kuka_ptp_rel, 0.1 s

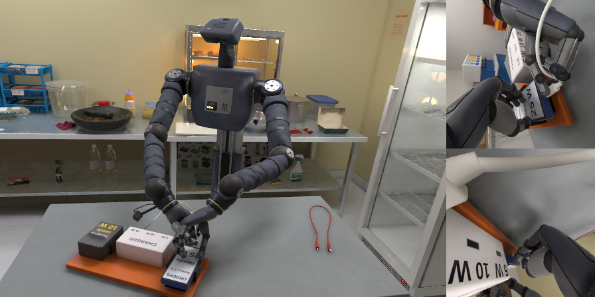R joints 57 -4 -61 31 99 -44 159, 687 130 44, 67 73 -16, -54 33 -77, 0, tips 0 47 120, 18 52 126, 6 45 63, -10 43 57, -22 41 51. L joints 51 20 -44 59 56 -42 -64, 747 155 70, 56 19 -80, -35 94 -3, 28, tips 15 -25 124, 21 -67 125, 4 -68 125, -12 -69 122, -28 -71 109. Torso joints 771. Base. Camera 1413 430 666, -89 -27 -35, -31 95 6

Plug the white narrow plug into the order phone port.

R: PTP_REL {A1 -0.01, A2 0.03, A3 -0.03, A4 0.07, A5 -0.01, A6 0.02, A7 0.06}
R: SET_thumb({thumb_x 0.1, thumb_y -1.2, thumb_z 0.1})
L: GRIP(30.2)
